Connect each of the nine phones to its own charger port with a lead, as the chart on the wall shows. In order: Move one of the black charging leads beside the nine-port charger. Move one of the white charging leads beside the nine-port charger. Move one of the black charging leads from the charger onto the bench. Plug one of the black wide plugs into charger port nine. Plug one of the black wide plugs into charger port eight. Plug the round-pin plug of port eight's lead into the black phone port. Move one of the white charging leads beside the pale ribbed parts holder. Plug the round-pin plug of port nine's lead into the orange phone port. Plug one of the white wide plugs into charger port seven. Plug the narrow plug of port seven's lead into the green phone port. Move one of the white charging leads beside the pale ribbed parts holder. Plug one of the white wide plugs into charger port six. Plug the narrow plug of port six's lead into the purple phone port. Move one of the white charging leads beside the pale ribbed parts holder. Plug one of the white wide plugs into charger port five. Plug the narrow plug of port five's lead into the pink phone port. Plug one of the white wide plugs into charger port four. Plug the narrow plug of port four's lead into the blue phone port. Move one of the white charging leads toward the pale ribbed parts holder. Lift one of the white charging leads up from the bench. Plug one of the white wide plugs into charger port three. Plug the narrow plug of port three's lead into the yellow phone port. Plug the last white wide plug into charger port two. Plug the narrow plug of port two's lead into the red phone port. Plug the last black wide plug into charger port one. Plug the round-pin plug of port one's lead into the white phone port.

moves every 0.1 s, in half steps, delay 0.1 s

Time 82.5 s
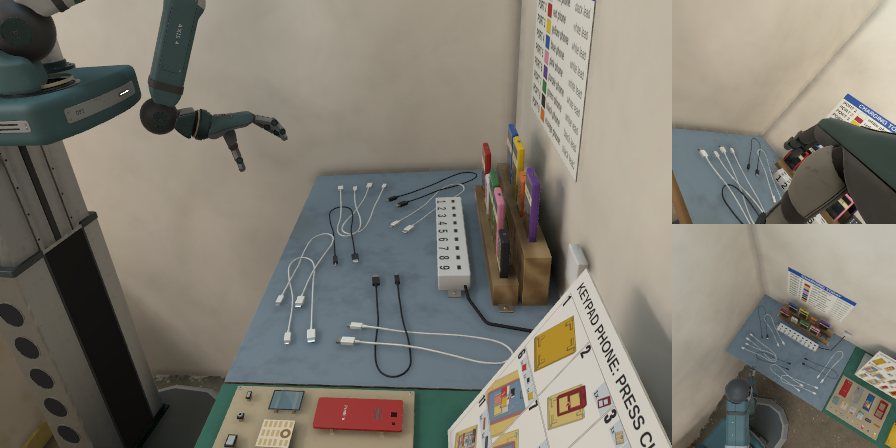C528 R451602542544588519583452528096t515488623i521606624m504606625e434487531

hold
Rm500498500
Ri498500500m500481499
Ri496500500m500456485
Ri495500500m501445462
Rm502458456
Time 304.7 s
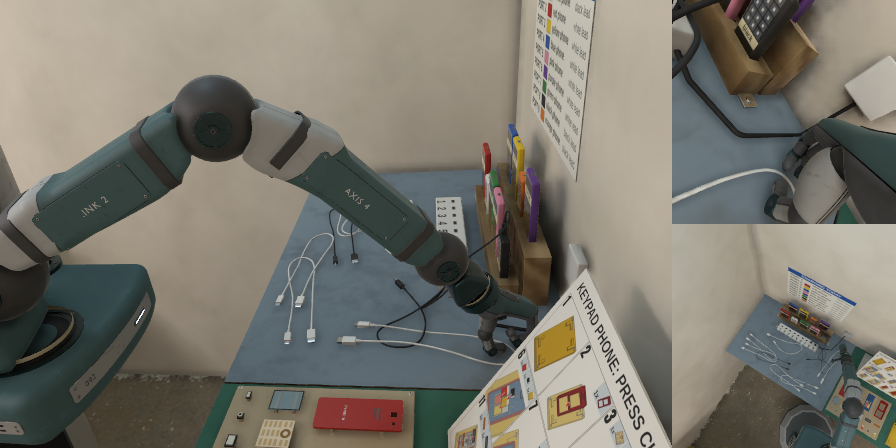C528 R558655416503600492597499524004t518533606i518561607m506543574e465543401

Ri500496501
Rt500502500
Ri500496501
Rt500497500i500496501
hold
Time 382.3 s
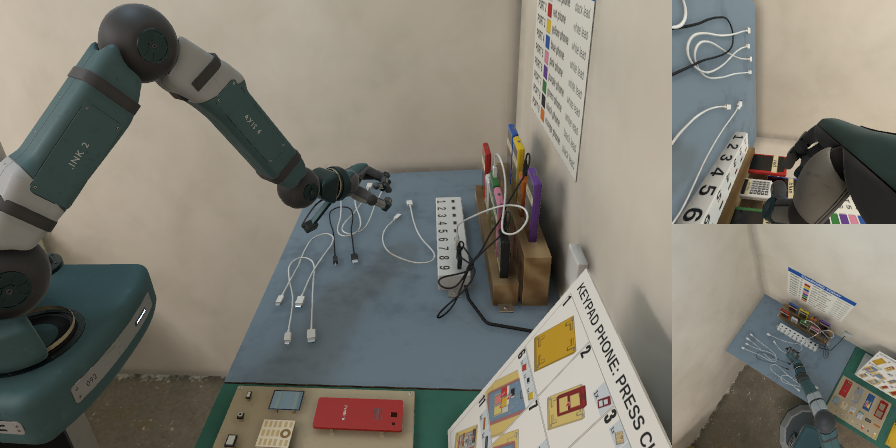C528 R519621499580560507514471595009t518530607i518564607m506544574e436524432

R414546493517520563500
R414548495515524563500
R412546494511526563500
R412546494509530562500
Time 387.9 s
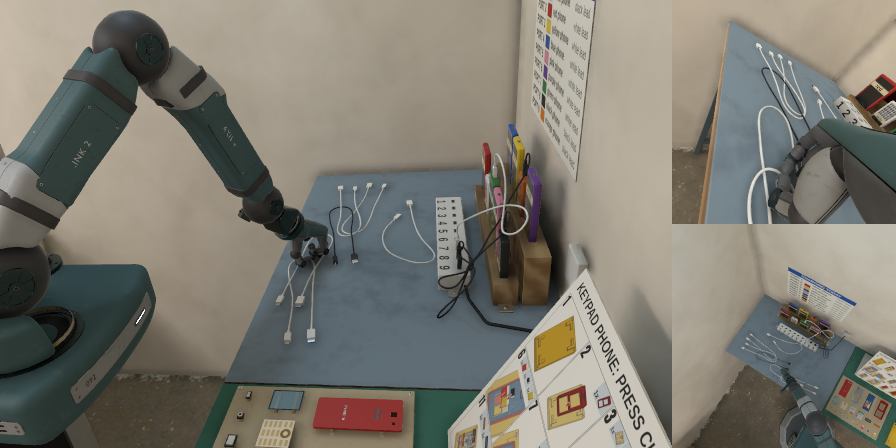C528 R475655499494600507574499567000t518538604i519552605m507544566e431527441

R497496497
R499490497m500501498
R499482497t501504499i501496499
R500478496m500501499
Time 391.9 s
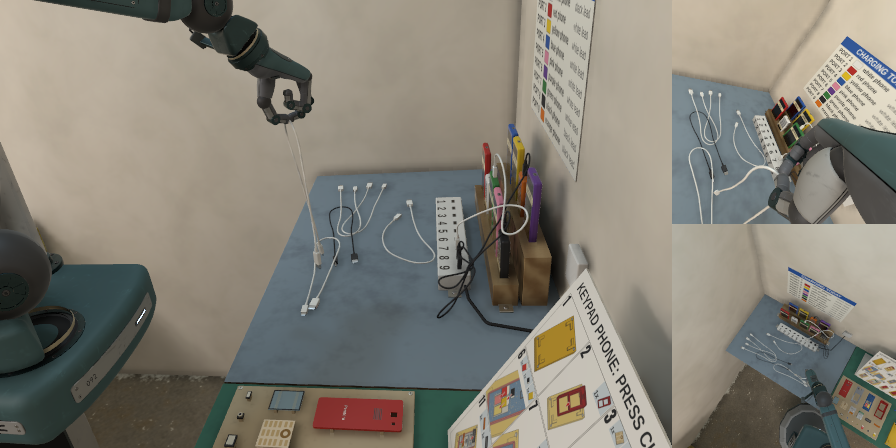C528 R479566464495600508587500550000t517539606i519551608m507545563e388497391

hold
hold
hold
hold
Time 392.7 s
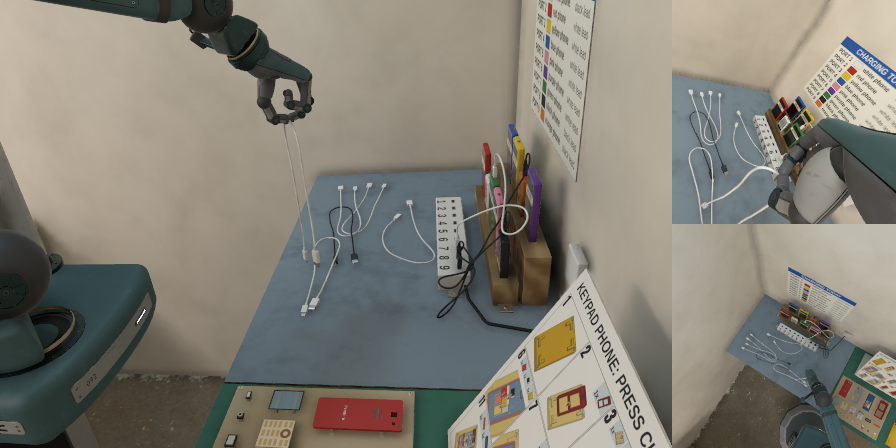C528 R479566465495600508587500550000t517539606i519551608m507545563e389497391

hold
hold
hold
R507502505489488500500
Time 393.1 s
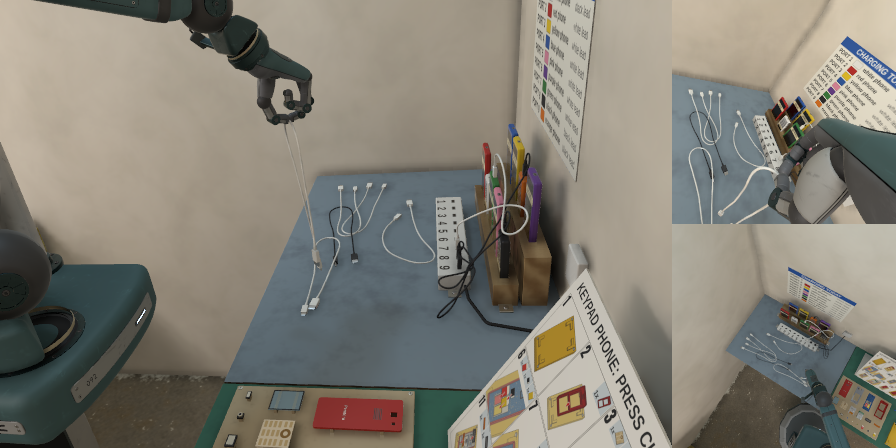C528 R479566465495600508587500550000t517539606i519551608m507545563e389497391

R514502512481478499500
R520504519477472499500
R520504519477470499500
R519504517476468501500
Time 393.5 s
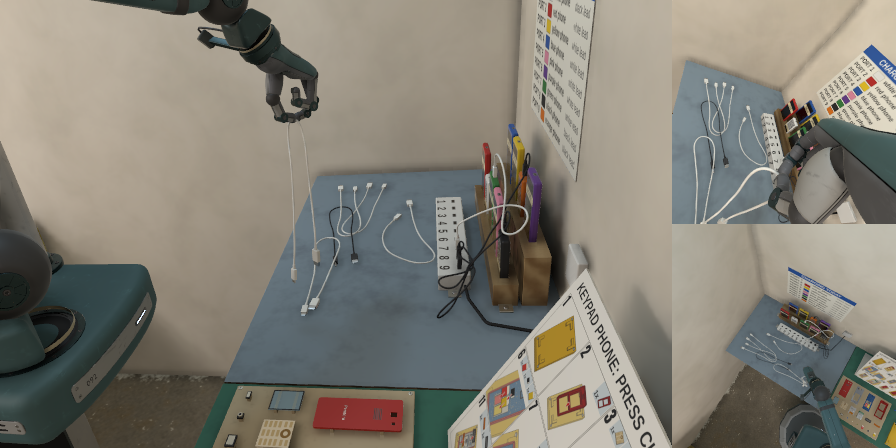C528 R482567467495600495578507562000t517539606i519551608m507545563e394497395

R519504517476468501500
R518504518478466502500
R518502518478466502500
R518502518480466502500
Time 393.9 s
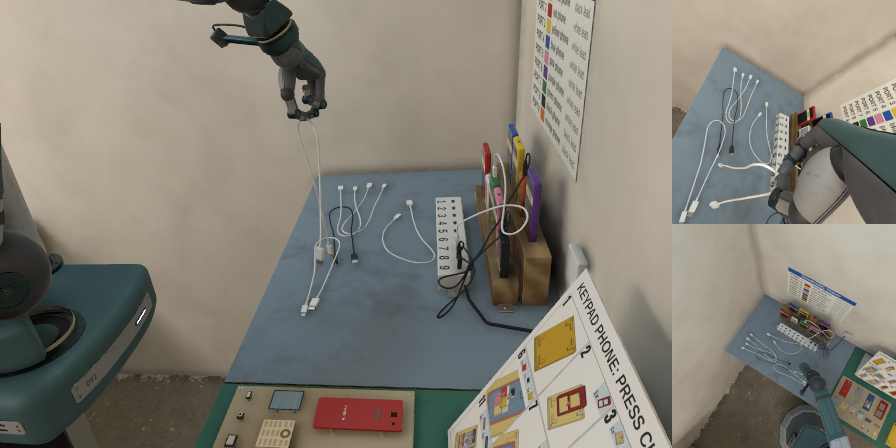C528 R486568469498597477561519577000t517539606i519551608m507545563e402498401

R519504517480466502500
R519506517481466503500
R519504517481466503500
R518504518481466503500
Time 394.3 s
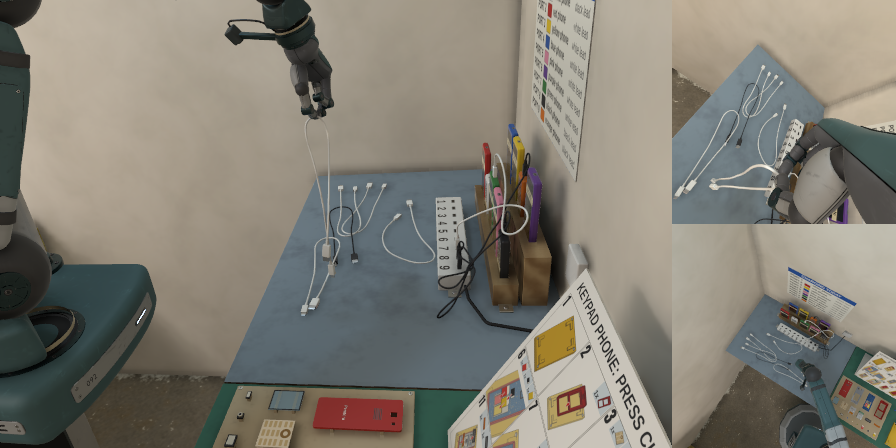C528 R490568472504593464541532586000t517539606i519551608m507545563e410501409

R518504518483464504500
R519504517483464504500
R519504517482464506500
R519506517484464507500
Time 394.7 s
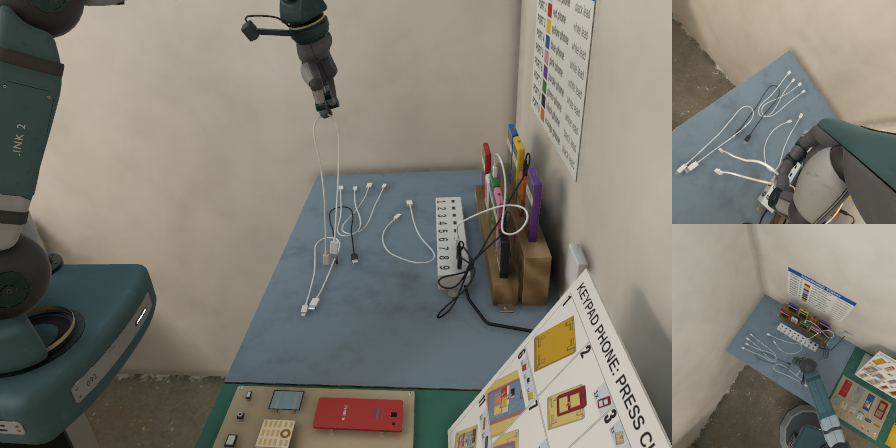C528 R494569476512588454517544588000t518539606i519551608m507545563e418505416

R519506517484464507500
R519504517486464507500
R519504517486464507500
R521508513488464508500
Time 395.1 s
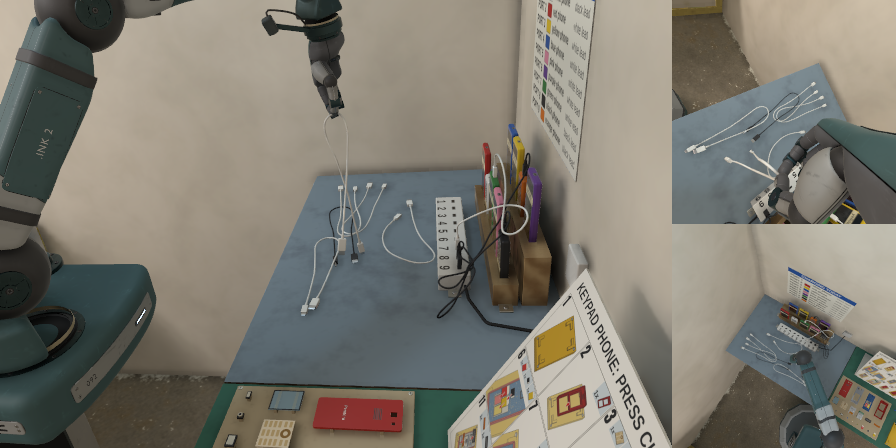C528 R498569479520584449492553584000t518539606i519551608m507545563e426512423

R520510508488464508500
R523516501487466510500
R523524490489468511500
R523532475492480508500
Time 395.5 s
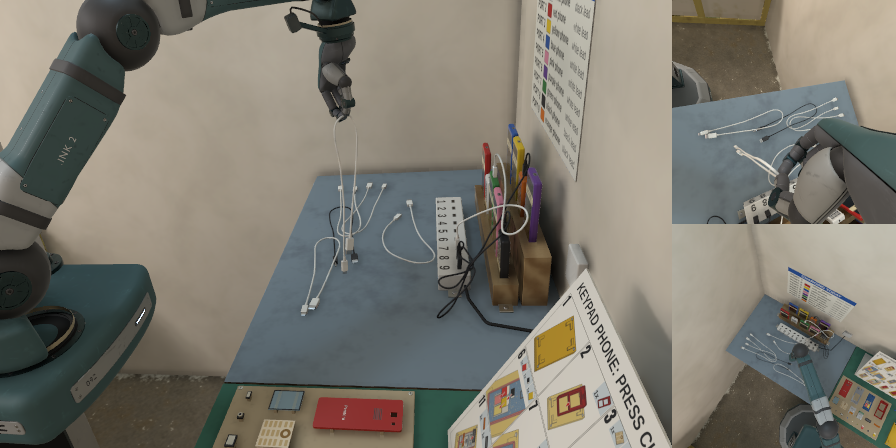C528 R503572480528580448468559574000t518539606i519551608m507545563e433519429

R518532462496492505500
R513532453499502502500
R511530453500508500500
R511528448500510500500
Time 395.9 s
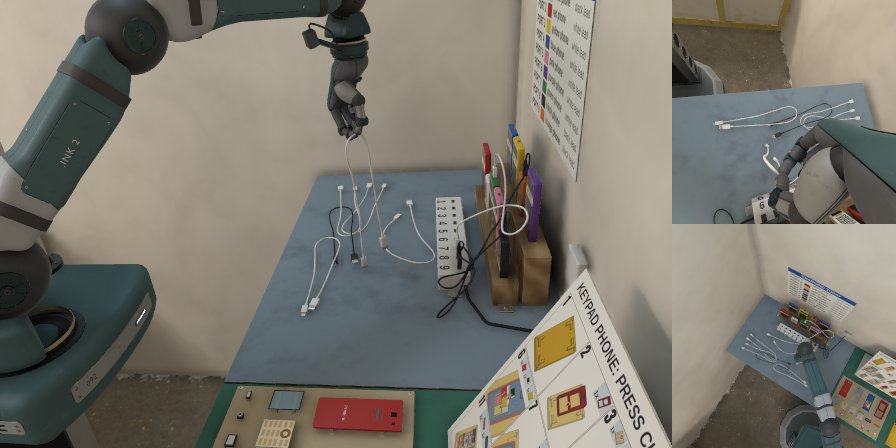C528 R507579473528580447463560571000t518539606i519551608m507545563e436521428

R513528443500512500500
R515528437500512500500
R515528433500514500500
R516526429500514500500
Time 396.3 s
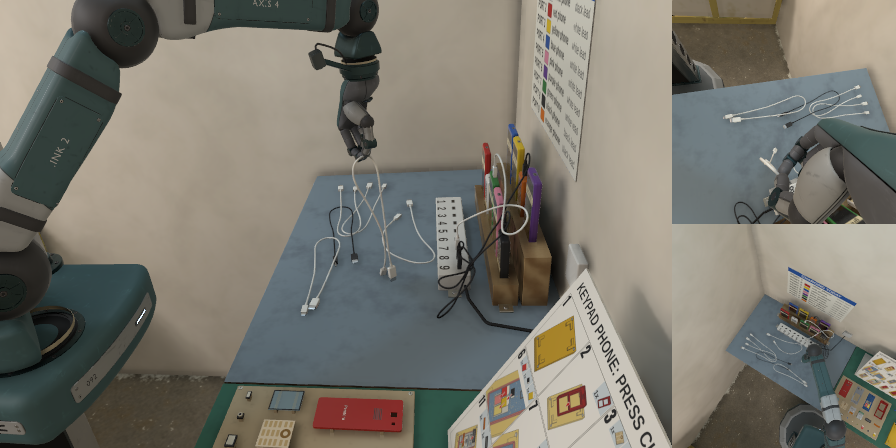C528 R509585460524580445469560573000t518539606i519551608m507545563e435517422

R516526429500514500500
R516530429500516500500
R517536427500516500500
R517544423500516500500
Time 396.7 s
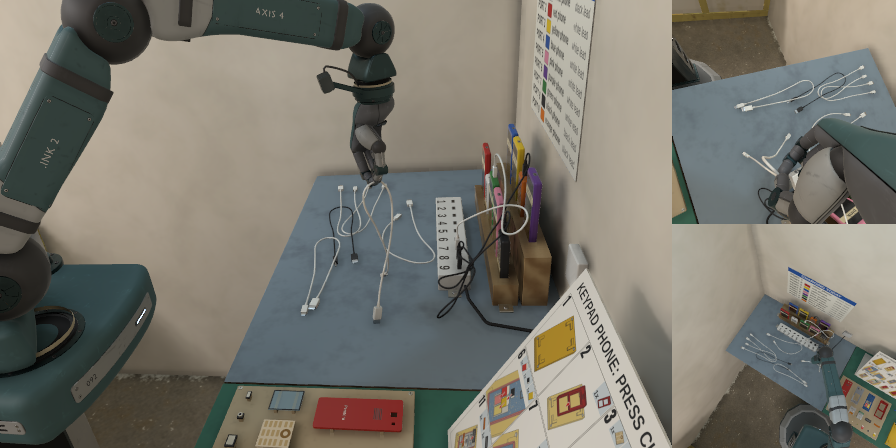C528 R512591446517580442477560577000t518539606i519551608m507545563e436515416

R517550423500516500500
R516556424500516500500
R517560427500516500500
R516564431500516500500
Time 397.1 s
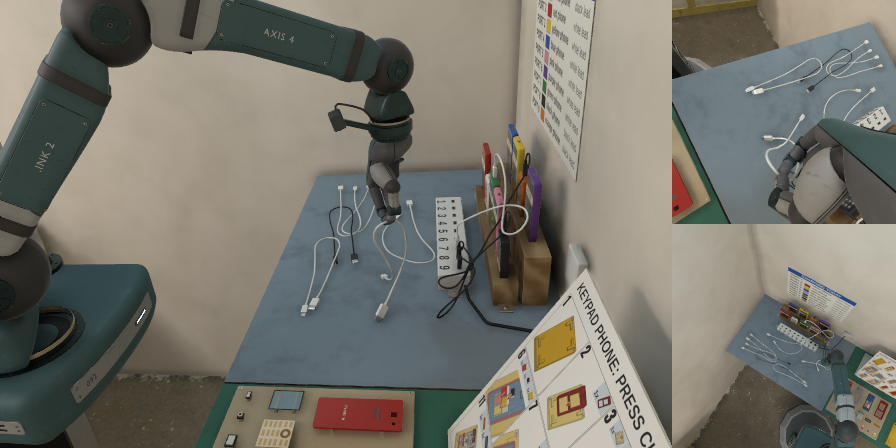C528 R516602430510580441486560579000t518539606i519551608m507545563e438515410

R514568434500516500500
R514572439500514500500
R513574443500512500500
R511574448500510500500
